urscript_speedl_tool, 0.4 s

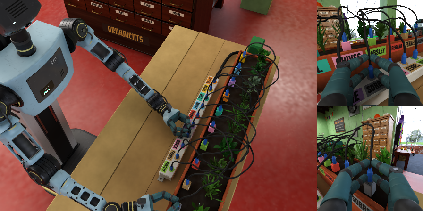R 56 1046 335, 99 -3 14, 14 0 -99, 1, tips 20 -8 132, 19 10 132, -19 11 129, -19 -13 129. L 125 1131 687, 65 -3 -76, -75 13 -64, 1, tips 18 6 132, 19 -11 132, -19 -9 130, -19 14 130. Base. Camera 1202, 0 81 59, 100 0 0

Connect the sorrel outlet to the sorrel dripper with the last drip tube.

speedl(in_tool([0.004, 0.001, -0.001, 0.00, 0.00, 0.00]), a=5) # right
rq_move(255) # right
set_thumb([0.000, -0.018, 0.008]) # right
set_index([0.000, 0.025, 0.015]) # right
set_middle([0.000, 0.024, 0.012]) # right
set_ring([0.000, -0.024, 0.012]) # right
speedl(in_tool([0.000, 0.000, 0.000, 0.00, 0.00, 0.00]), a=5) # left
rq_move(254) # left
set_thumb([0.000, 0.000, 0.000]) # left
set_index([0.000, 0.000, 0.000]) # left
set_middle([0.000, 0.000, 0.000]) # left
set_ring([0.000, 0.000, 0.000]) # left
set_base([0.000, 0.000, 0.000])
